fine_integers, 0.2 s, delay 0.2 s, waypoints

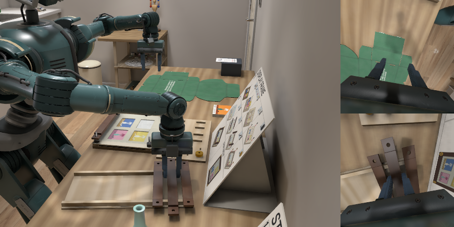R 521 -225 34, 0 0 -100, 98 19 0, 25. L 326 398 155, 0 0 -100, -100 0 0, 60. Base. Camera 660 -1060 588, -16 90 -40, 99 17 0
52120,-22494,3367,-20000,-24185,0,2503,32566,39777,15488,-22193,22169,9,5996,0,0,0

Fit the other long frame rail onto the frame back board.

52120,-22501,6328,-20051,-24136,75,1301,32508,39820,15459,-22272,22200,-13,5996,1,-1,0
